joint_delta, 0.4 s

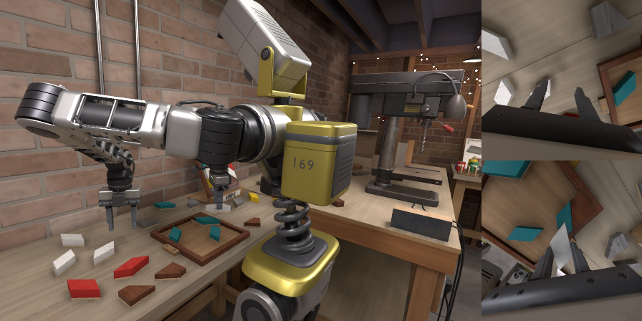R joints 86 34 -104 121 -102 78 31, 331 -95 89, 0 -1 -100, 85 -53 0, 33. L joints 100 41 -125 99 -85 61 18, 447 208 73, 0 -1 -100, -59 -81 1, 53. Torso joints 475. Base. Camera -266 553 439, 60 -78 -20, -79 -62 4

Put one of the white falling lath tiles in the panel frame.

R477333525356519507566495 L477631516438495519180500 T501
